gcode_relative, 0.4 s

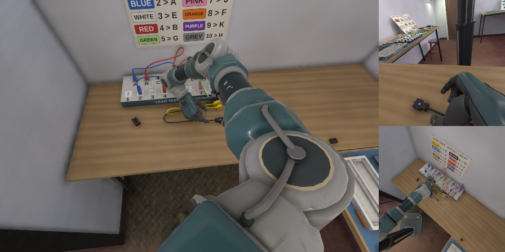R 380 -435 53, -46 -52 -71, -75 66 1, 32, tips 15 15 124, 15 79 125, 6 43 74, -10 40 66, -21 39 60. Base. Head -45 57. Camera 104 -54 694, 38 -38 -84, -71 -71 0

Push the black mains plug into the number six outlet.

G91 G1 X-14.4 Y-17.5 Z-13.9 A0.0 B0.0 C-2.4 S19.4
M100 (thumb) 0.9 10.3 -0.5
M100 (index) 0.6 -10.4 -1.0
